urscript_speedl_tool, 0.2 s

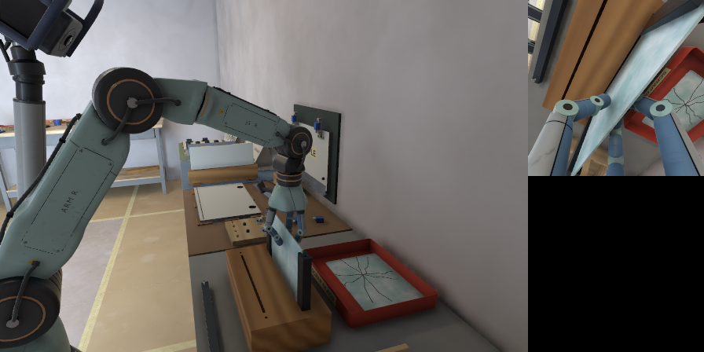R 48 389 698, -4 100 0, 96 4 29, 15, tips 0 -17 146, 13 7 146, -13 7 145. Base. Camera 1374, -1 30 95, 100 2 0

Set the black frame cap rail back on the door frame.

speedl(in_tool([0.000, 0.000, 0.000, 0.00, 0.00, 0.00]), a=5)
rq_move(217)
set_thumb([0.000, 0.000, 0.000])
set_index([0.000, 0.000, 0.000])
set_middle([0.000, 0.000, 0.000])
set_base([0.000, 0.000, 0.00])
